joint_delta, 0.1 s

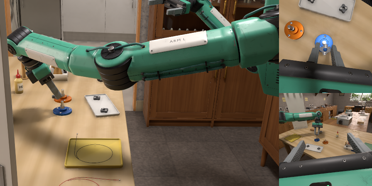R joints 35 36 -8 102 -75 64 -52, 642 -214 1078, 37 93 -7, 92 -36 17, 110. L joints 71 26 -55 37 -93 104 -114, 740 296 833, -27 -42 -86, -83 56 -1, 29. Torso joints 564. Camera -66 1156 1285, 46 -81 -36, -86 -51 5

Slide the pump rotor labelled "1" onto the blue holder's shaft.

L492500503514506499512472
